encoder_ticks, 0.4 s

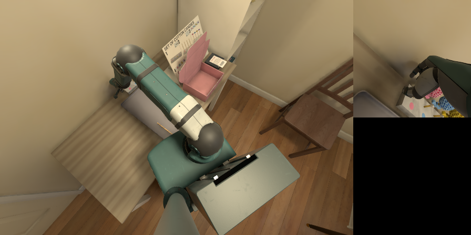R joints -16 67 83 -15 -8, 703 201 77, 16 -4 -99, 91 39 13, 20, tips 15 23 124, 16 71 125, 6 44 74. Torso joints 757. Base. Head -30 66. Camera -8 144 906, 36 -20 -91, -49 -87 0
1861,2810,2997,1875,1956,20,15,23,124,16,71,125,6,44,74,757,0,0,2048,1712,2796

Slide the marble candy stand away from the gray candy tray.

1860,2794,3008,1880,1956,20,15,22,125,15,71,125,6,43,75,714,0,0,2048,1712,2796
